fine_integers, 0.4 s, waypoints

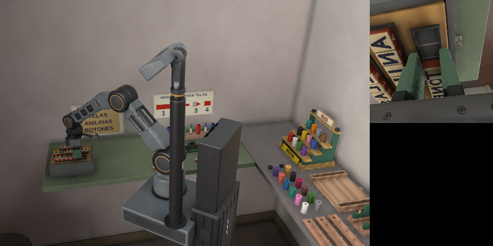R 570 9 105, -1 0 -100, -66 75 1, 23. Base. Camera -564 1139 1095, 39 -79 -47, -89 -45 3
56963,893,10494,11032,-29315,-126,2306,0,0,0

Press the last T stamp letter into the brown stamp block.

56991,908,8411,11032,-29325,-124,6,0,-3,-1
